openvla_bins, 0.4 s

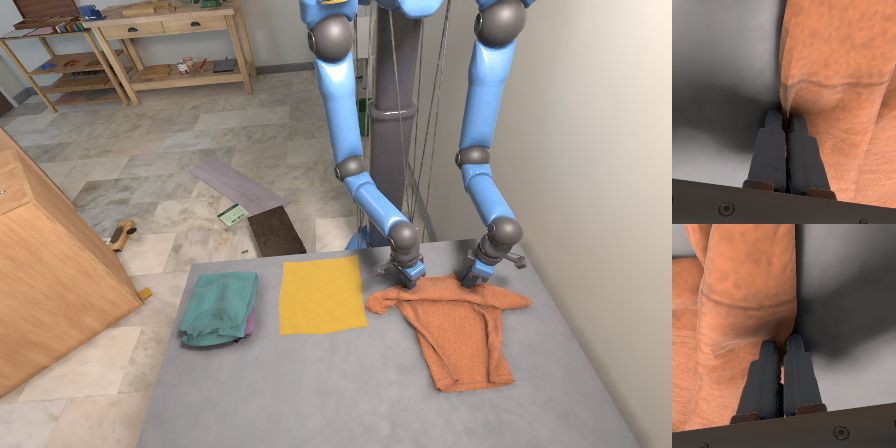R 223 177 944, 24 66 72, -50 -55 67, 9. L 392 173 932, -12 69 71, -40 63 -67, 7. Base. Camera 1643, -6 -68 -73

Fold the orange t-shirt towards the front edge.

129 130 126 128 129 127 15 126 130 126 128 129 127 12 128 128 128
